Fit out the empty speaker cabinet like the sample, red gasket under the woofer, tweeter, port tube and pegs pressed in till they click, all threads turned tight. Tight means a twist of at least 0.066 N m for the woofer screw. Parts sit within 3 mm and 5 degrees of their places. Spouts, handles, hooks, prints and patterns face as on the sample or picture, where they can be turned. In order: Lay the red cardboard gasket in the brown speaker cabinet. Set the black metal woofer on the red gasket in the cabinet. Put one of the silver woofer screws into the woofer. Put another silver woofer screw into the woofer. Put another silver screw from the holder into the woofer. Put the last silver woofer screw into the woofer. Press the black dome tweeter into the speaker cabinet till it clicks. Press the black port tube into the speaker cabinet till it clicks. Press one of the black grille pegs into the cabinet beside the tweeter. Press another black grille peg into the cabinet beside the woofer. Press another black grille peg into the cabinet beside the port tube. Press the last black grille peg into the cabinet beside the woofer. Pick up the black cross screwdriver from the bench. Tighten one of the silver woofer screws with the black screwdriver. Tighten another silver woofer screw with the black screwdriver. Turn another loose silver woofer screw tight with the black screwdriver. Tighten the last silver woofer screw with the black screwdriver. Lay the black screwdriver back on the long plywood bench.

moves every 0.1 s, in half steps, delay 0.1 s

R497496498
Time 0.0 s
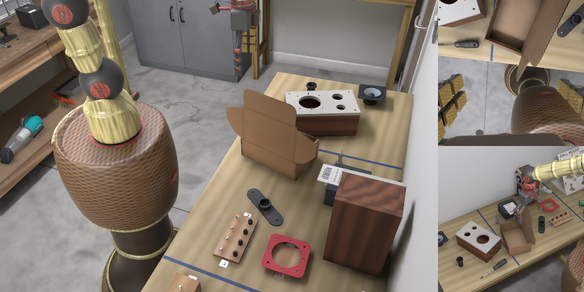C541 R508647509501600501473501404132e412536496

B503504498
B509513492
B518524484
B526535477
B532543472
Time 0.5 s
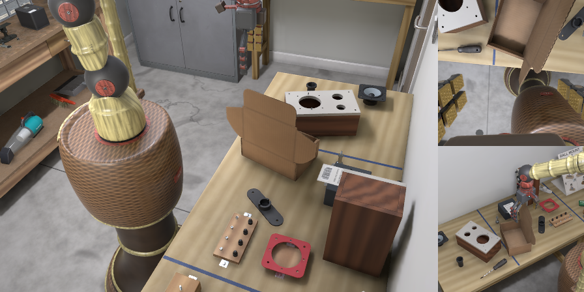C541 R516646511501600501469501405132e422536502

B535547469
B536546469
B533543471
B527536476
R489494495 B519526483
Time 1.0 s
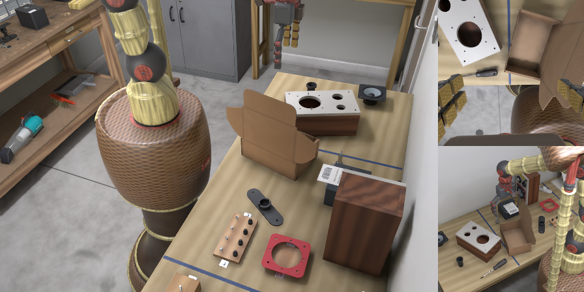C541 R542647516500600500459500409132e445536516

B510514491
hold
hold
hold
hold
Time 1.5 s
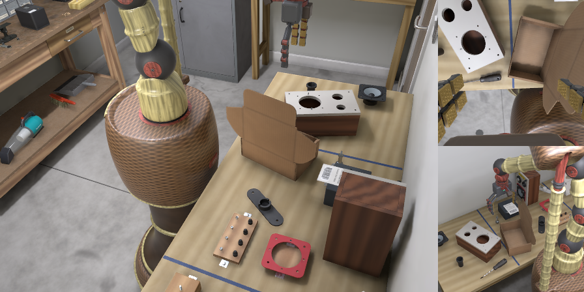C541 R544646515501600501458501409132e448536518

hold
hold
hold
hold
hold
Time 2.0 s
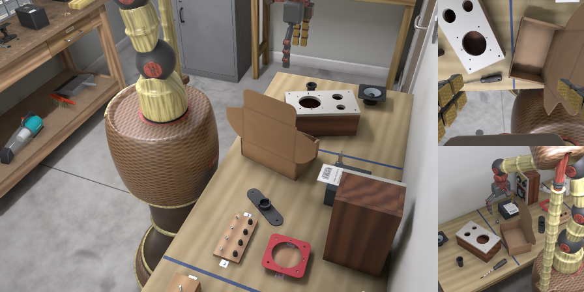C541 R545647516500600500458501409132e448536518

R496498495
R495498479
R489498459
R483496428
R476494402
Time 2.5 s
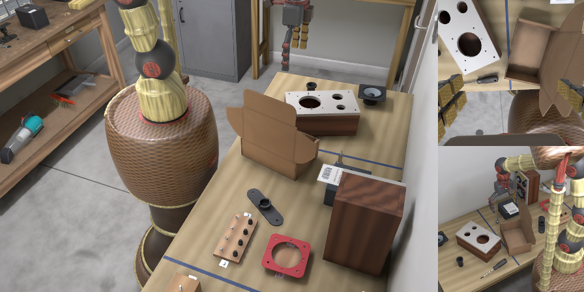C541 R543647508501600501458501409132e447536517

R474494381
R472494370
R472496366499498502500
R473496371
R474498384
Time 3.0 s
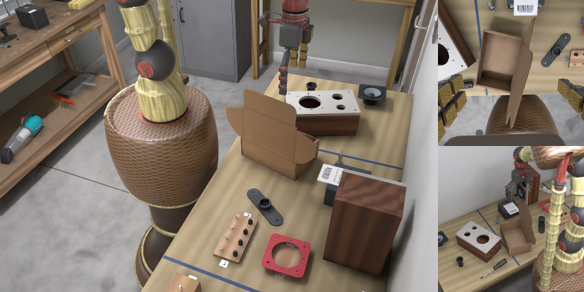C541 R537646474501600502459502409132e449536513

R478500396
R480506405496498499500
R482512408
R483520411
R485530415
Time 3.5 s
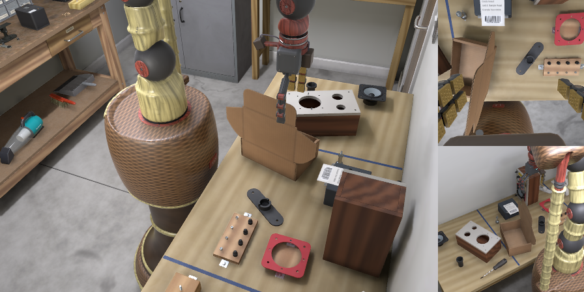C541 R532649449501600501460502408132e455538505

R488546417
R489560420497498501500
R489582420
R491598417
R491610420499498502500
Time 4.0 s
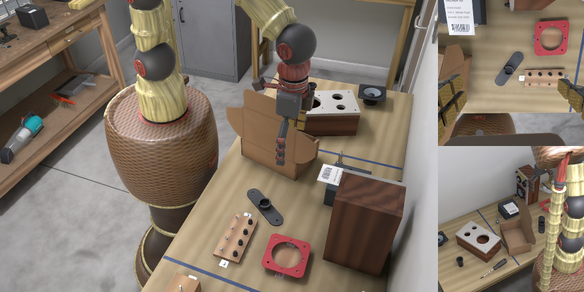C541 R530668426501600501460501408132e467544489

R492612422
R491614427498498499500
R490614428497498498500
R491608434
R494598441
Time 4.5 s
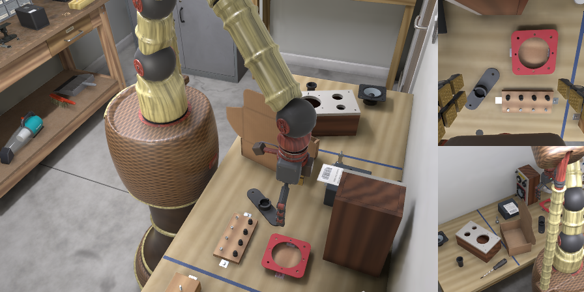C541 R528698406500600502462502408132e479560467

R495580453
R496562466
R497540479
R498524492
R498510499
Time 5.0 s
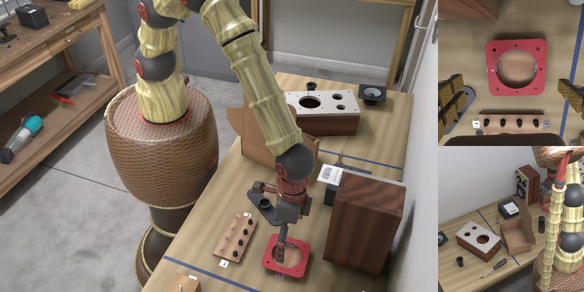C541 R527714397500600501462501408132e483570457

hold
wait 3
R501496503
R499494504
R499492504
hold
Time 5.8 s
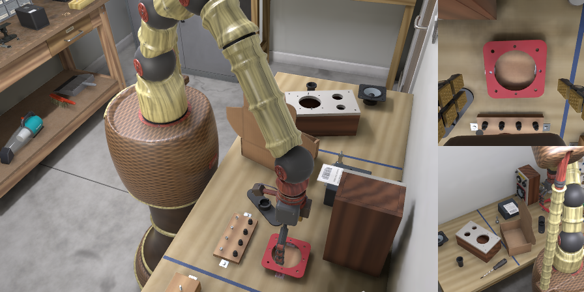C541 R527714397500600500462501408132e483570457

hold
hold
R499506497
R499518494
R498526492500502500500
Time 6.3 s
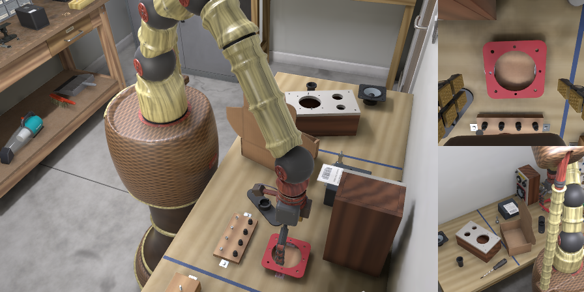C541 R527716396500600500462501408132e484572456

R498530492
R498530496
R499528502
R499524504
R498516503
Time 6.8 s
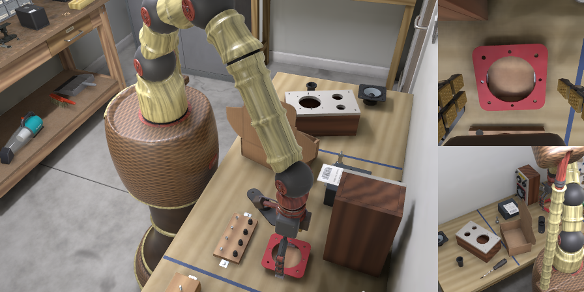C541 R528724395500600501461501408132e486577452

R498510503
R499504502
hold
R499498502
R499496502500500500477
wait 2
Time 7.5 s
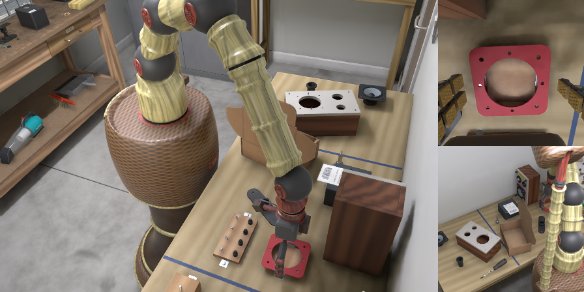C541 R527726395500600501461501408132e487578451

hold
hold
hold
hold
hold
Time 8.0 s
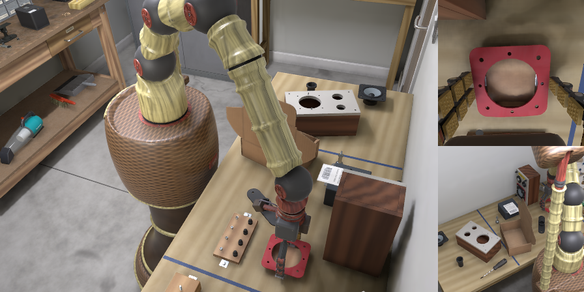C541 R527726395500600501461501408110e487578451

hold
hold
R499480504
R499460504
R497440508
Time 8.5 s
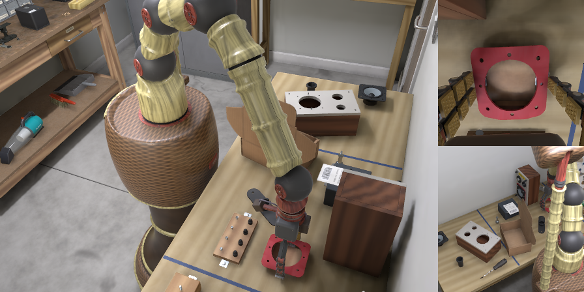C541 R528724395500600501461501408110e486576453

R494428516
R493406529500504500500
R491388542500506500500
R493376553500514500500
R498372561502522501500
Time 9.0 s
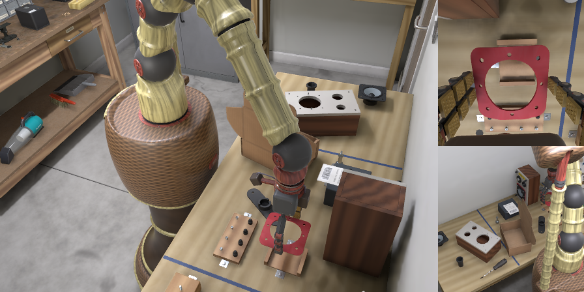C541 R526701401501600500458500409110e477559467

R505374568501528503500
R510378574501528503500
R516384580502528501500
R520388585502528501500
R527398588502526501500
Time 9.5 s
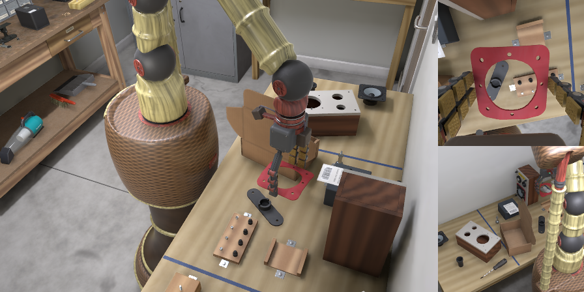C541 R528669421501600499437500422110e466544489

R532408589503524499500
R532426584503522499500
R531440579502520501500
R531450576502520501500
R532456577503518499500
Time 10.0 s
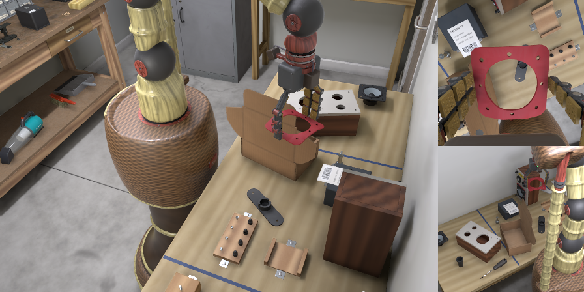C541 R537649443500600499422500437110e459539503

R535466581503518499500
R537474585503520499500
R542480596501520498500
R545488605501522498500
R542500606500522500500
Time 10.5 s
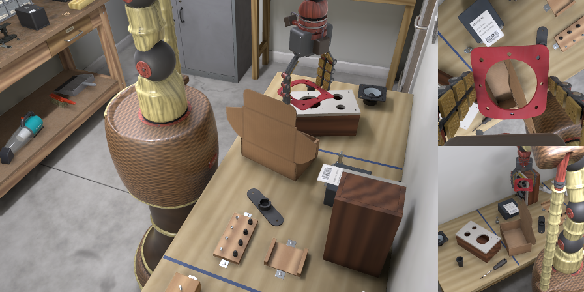C541 R547642466501600499412500452110e458537510

R538508598503520499500
R534518590503520499500
R531524583501518498500
R527530581501518498500
R525536582503518499500
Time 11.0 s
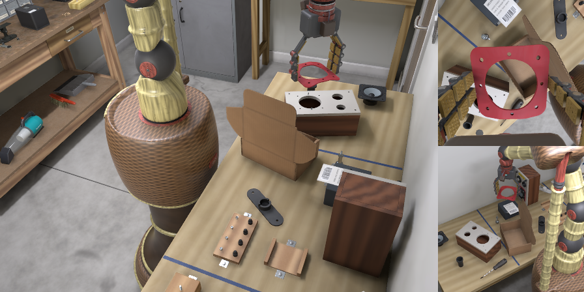C541 R557646491500600499405500469110e463538514

R525544582503518499500
R525552584502520497500
R524566590502524497500
R521582598501526498500
R517594596501526498500
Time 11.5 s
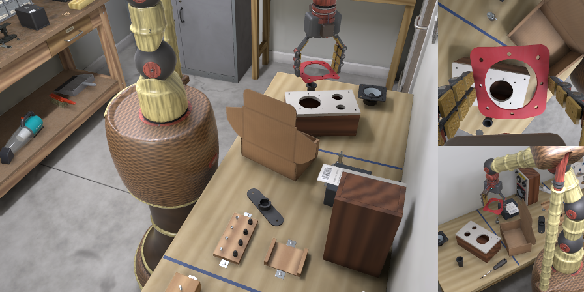C541 R564661515500600499401500488110e474543519

R515602589501524498500
R509602573501518498500
R503600557501512498500
R500586539504506498500
R499570523
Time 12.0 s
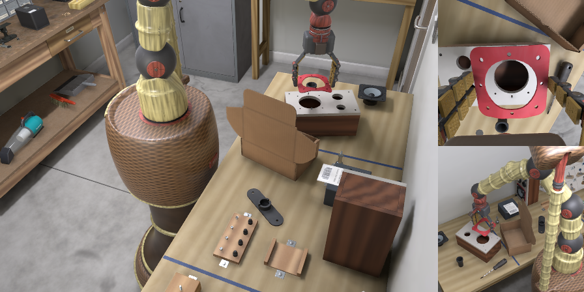C541 R568688535499600498400499505110e489552526

R497548508
R496530502
hold
R496502499
hold
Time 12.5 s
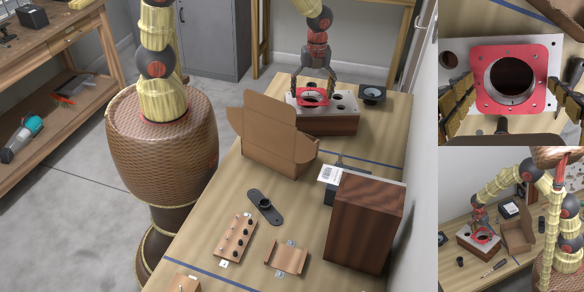C541 R568698538500600500400500506109e493555527

hold
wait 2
R498496496
R496496495
hold
hold
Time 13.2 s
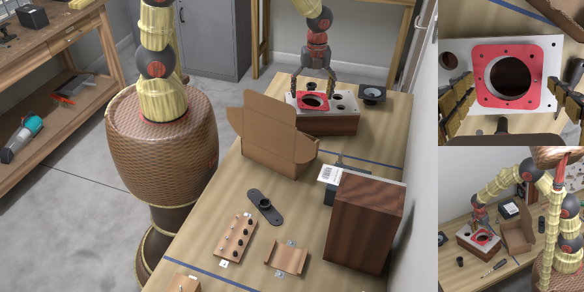C541 R568698537500600500400500506109e493555527

hold
R491500503500498500500
R485502504500496500500
R487504506500496500500
R493504503
R497504501
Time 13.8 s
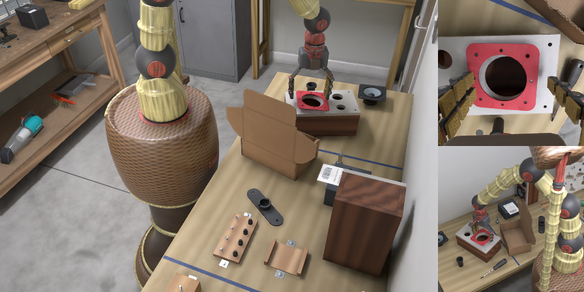C541 R566699538500600500400500503109e493555527

R498502499
hold
R497498498
hold
hold
hold
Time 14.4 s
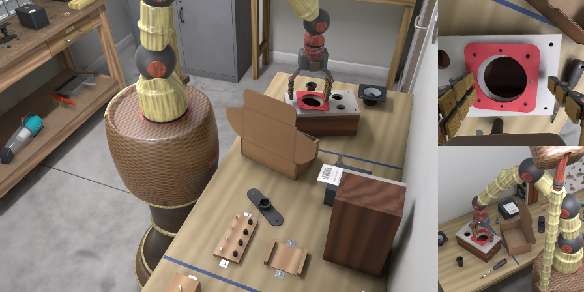C541 R566700538500600500400500503109e493555527

R498496499500500500516
hold
hold
hold
hold
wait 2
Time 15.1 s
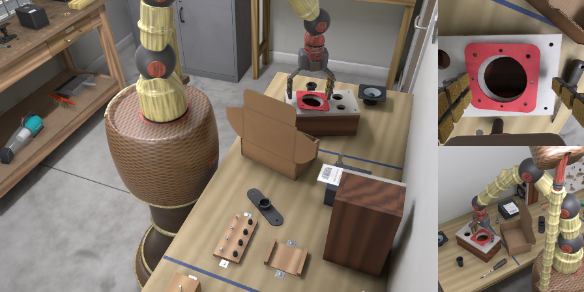C541 R566700538500600500400500503125e494555527

hold
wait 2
R504498498500502500500
R511498495500506500500
R516500494500508500500
R515502496501508498500
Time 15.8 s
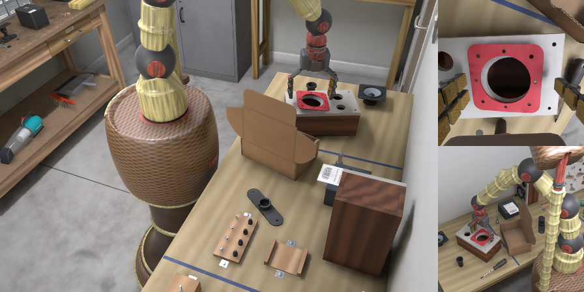C541 R568701537500600500400500507125e495556527

R507506497
R499508497
R496510499
R497510501
R497508501
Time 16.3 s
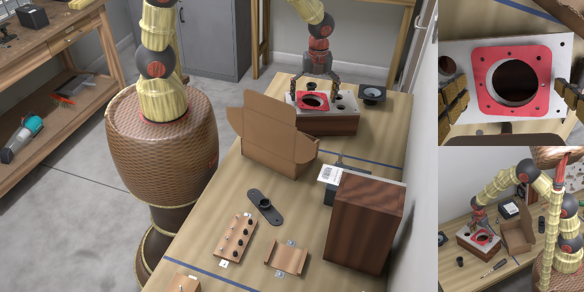C541 R569704537500600500400500509125e498558527

R498504499
hold
hold
R497496498500500500485
hold
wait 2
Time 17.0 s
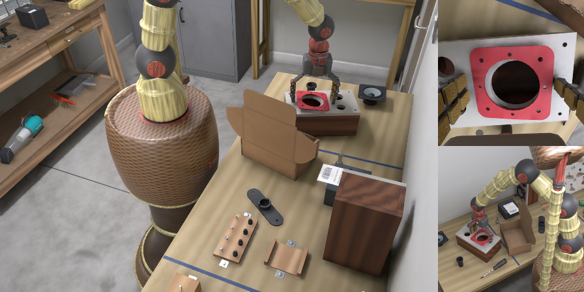C541 R570705537500600500400500509125e498559527

hold
hold
hold
hold
hold
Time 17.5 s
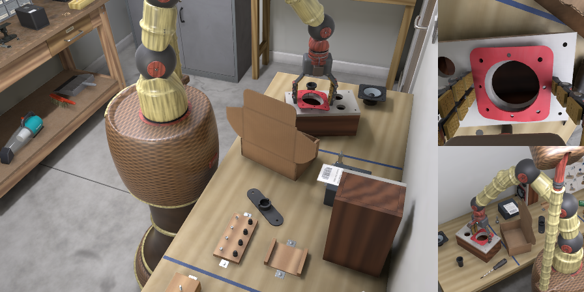C541 R570704537500600500400500509111e498558527

hold
R494496501
R491494503500498500500
R488494504500496500500
R488496504500496500500
R491498503500496500500
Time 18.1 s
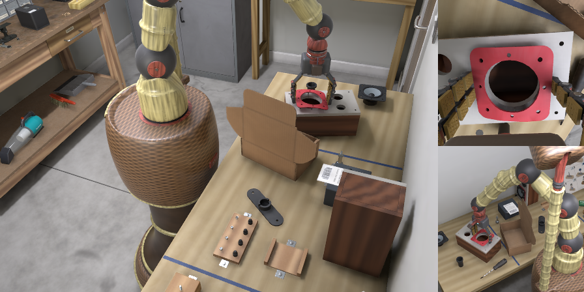C541 R568704538500600500400500507111e497558527

R493500503
hold
R496498499
hold
hold
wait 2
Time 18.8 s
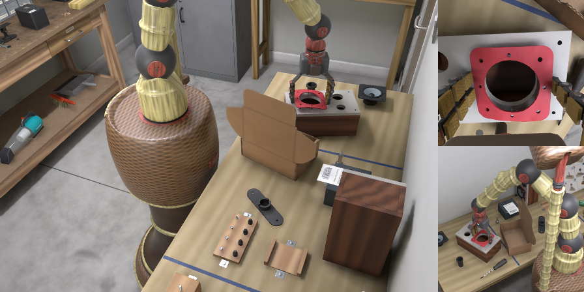C541 R567705538500600500400500506111e497558528

hold
R496498499
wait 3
R497496498
hold
hold
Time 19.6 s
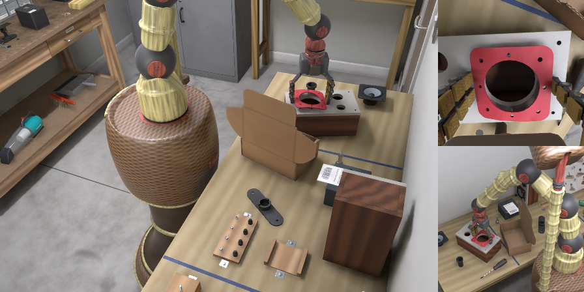C541 R567704538500600500400500506111e497558528

hold
hold
hold
R499496497
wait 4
R497496501500500500509
hold
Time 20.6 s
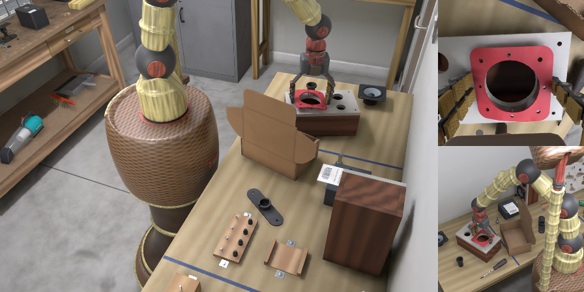C541 R567704538500600500400500506111e497558528

R498498499
R498498499
hold
hold
hold
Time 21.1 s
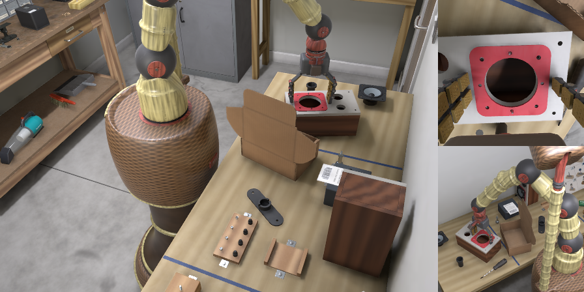C541 R568705538500600500400500506120e497558528

hold
R498478499
R500464500
R508460503
R518470509
R549482521500502500500
